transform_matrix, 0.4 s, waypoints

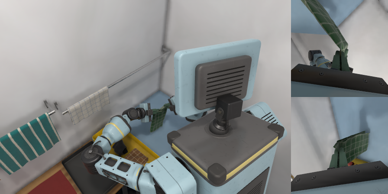R 484 -92 241, 74 16 -65, -64 -15 -76, 2. L 477 -17 240, 2 -92 -39, 66 -28 70, 2. Base. Camera -122 456 1099, 60 -39 -70, -52 -85 2
right matrix: 0.224 -0.636 0.738 0.484 -0.975 -0.153 0.164 -0.092 0.009 -0.756 -0.654 0.241; gripper: 0.002
left matrix: 0.753 0.657 0.017 0.477 0.267 -0.282 -0.921 -0.017 -0.601 0.699 -0.388 0.240; gripper: 0.002
base: 0.000 0.000 0.000

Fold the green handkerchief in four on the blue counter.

right matrix: 0.222 -0.635 0.740 0.475 -0.975 -0.151 0.162 -0.095 0.008 -0.757 -0.653 0.242; gripper: 0.004
left matrix: 0.752 0.659 0.014 0.468 0.260 -0.277 -0.925 -0.020 -0.605 0.700 -0.379 0.242; gripper: 0.003
base: 0.000 0.000 -0.001
